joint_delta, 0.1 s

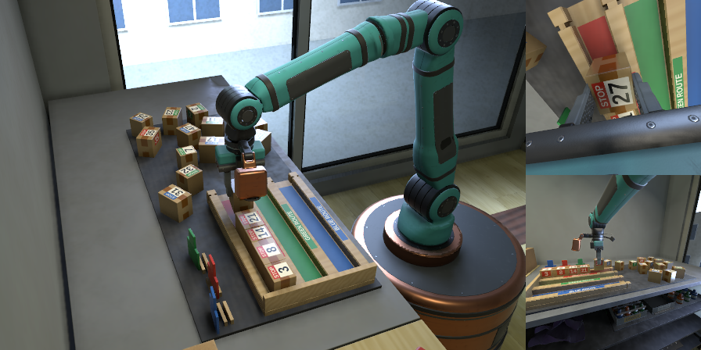R joints -25 10 96 0 75 -77, 679 294 111, 0 -1 -100, -98 -21 0, 49. Camera 676 1324 852, -4 -83 -56, -100 5 0

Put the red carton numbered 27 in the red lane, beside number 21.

R490511491504495444497
